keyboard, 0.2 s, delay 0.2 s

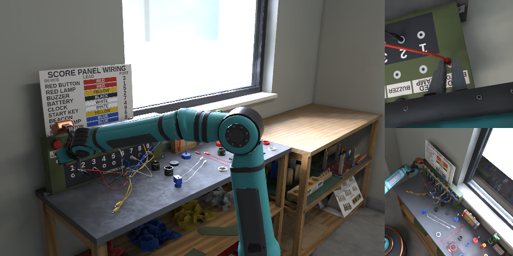R -499 507 1244, -59 57 57, -70 0 -72, 10. Camera 1508, 0 28 96, 100 -1 0

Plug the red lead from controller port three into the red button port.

> a5 w4 x10
